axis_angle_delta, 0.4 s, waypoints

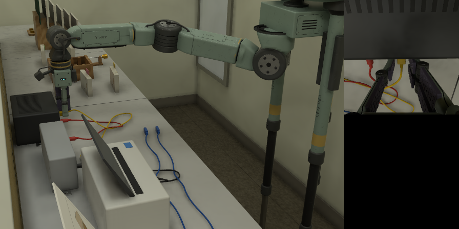R 881 -213 65, 0 0 -100, -2 -100 0, 27. Base. Camera 1047 1262 666, -32 -86 -39, -94 35 1

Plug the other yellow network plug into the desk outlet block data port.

position: 0.0 0.0 0.4; rotation: -0.08 -0.98 0.16 0.9; gripper: 2.7
base: 0.0 0.0 0.0
